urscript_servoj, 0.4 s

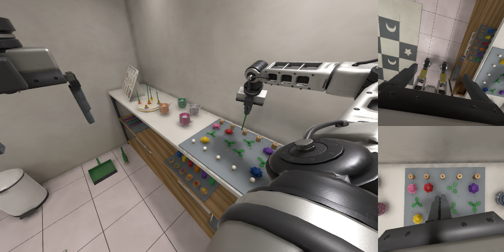R joints 51 110 -57 97 -99 77 71, 287 -650 212, 8 -37 -93, -98 -22 0, 2. L joints 125 9 -95 79 124 -97 71, 403 -14 373, 0 0 -100, 0 -100 0, 110. Torso joints 414. Base. Head -45 35. Camera 102 -62 504, 58 -58 -57, -71 -71 0
servoj([0.8862, 1.9161, -0.9906, 1.6975, -1.7327, 1.3392, 1.2455]) # right
rq_move(250) # right
servoj([2.1812, 0.1587, -1.6618, 1.3873, 2.1618, -1.6899, 1.2378]) # left
rq_move(0) # left
set_torso([0.414])
set_base([0.000, 0.000, 0.0000])
set_head([-0.7853, 0.6094])

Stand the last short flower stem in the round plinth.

servoj([0.8684, 1.6162, -0.7452, 1.6402, -1.8931, 1.5668, 1.2254]) # right
rq_move(254) # right
